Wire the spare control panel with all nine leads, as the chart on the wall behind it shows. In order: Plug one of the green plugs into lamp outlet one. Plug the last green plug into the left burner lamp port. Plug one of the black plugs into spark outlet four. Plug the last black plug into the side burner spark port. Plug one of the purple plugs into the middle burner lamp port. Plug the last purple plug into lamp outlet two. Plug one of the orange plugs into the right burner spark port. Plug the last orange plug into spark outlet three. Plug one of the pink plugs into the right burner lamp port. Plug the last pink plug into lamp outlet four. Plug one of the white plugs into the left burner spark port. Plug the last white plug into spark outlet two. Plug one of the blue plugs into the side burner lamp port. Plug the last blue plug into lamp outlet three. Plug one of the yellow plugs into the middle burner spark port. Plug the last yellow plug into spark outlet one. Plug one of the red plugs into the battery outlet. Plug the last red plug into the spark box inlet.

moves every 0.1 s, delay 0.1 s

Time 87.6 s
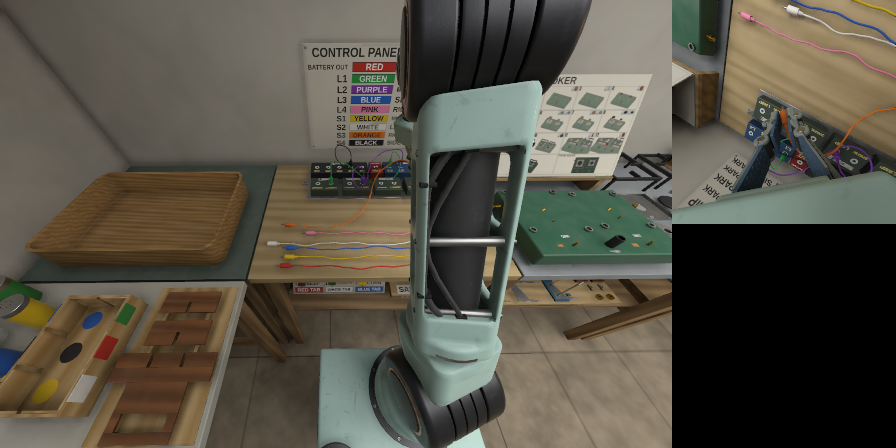C549 R557600393528595516422532446012e521509299

R478490517511510511500
R478492517510510511500
R477493518511510511500
R478499517511510510500
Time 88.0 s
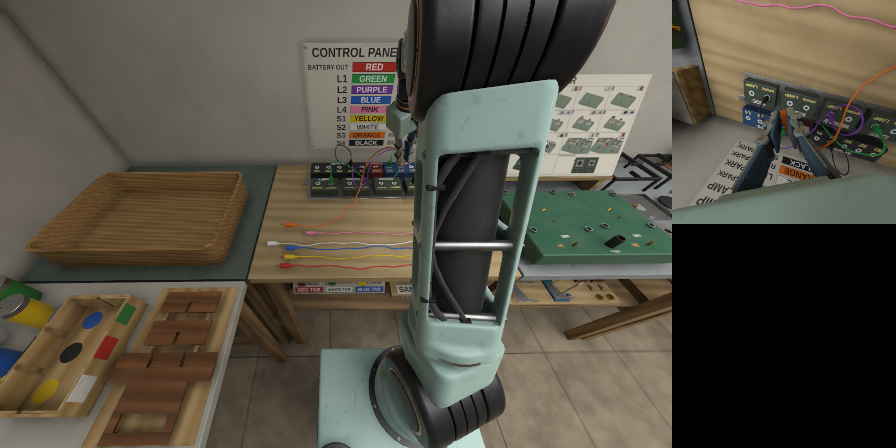C549 R547597401516595528411526464012e521508298

R480508516511510510500
R484517513511510511500
R490523508511510511500
R495526504511510510500
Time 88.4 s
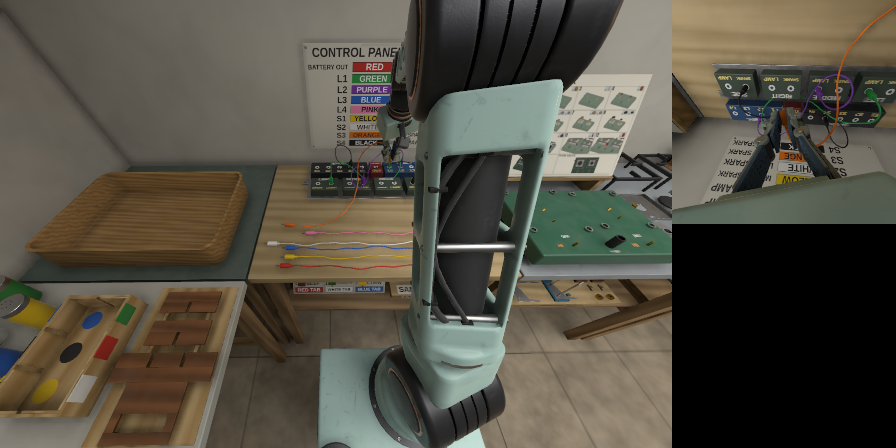C549 R541603407508591541403516482012e521508297

R498529502511510511500
R499528501510509510500
R501525500509509509500
R501521499507507507500
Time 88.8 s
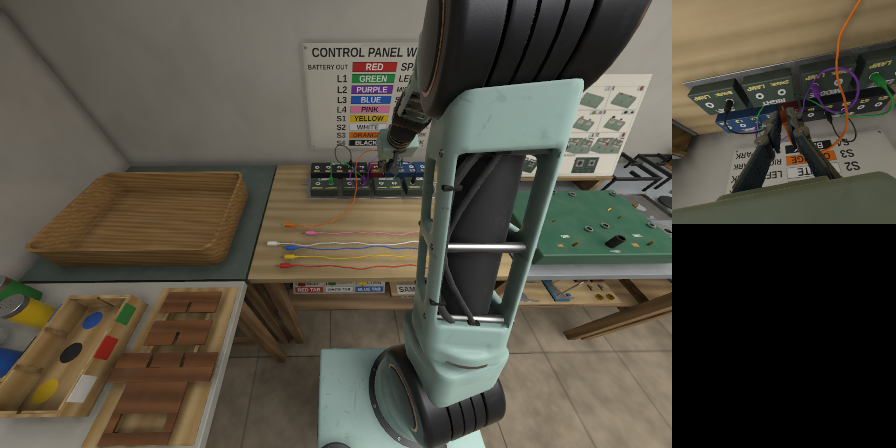C549 R540615408502584554400503498012e525508297

R501517499504504504500
R501511499
R499505500
R500502500
